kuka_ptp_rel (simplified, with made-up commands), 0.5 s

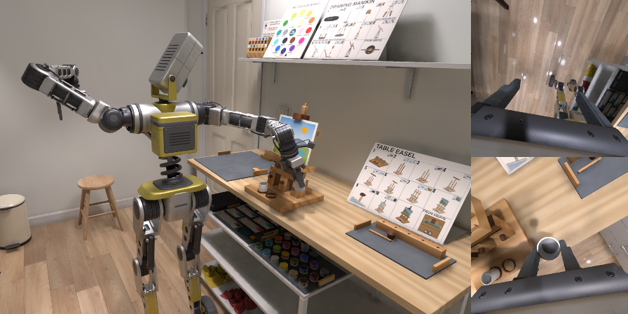R joints 98 141 77 70 -59 -100 82, -474 -340 164, -11 -36 -93, -95 32 -1, 38. L joints -20 126 35 105 125 -90 32, 383 315 329, 0 0 -100, 0 -100 0, 110. Torso joints 466. Base. Camera -1307 511 612, 80 -53 -29, -55 -84 3

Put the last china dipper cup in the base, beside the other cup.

R: PTP_REL {A1 0.00, A2 0.07, A3 0.01, A4 -0.15, A5 0.01, A6 0.04, A7 0.06}
R: GRIP(33.2)
L: PTP_REL {A1 0.09, A2 -0.05, A3 -0.01, A4 0.08, A5 -0.01, A6 -0.03, A7 0.04}
SET_base({forward 80.6, left 0.0, turn_left 0.00})
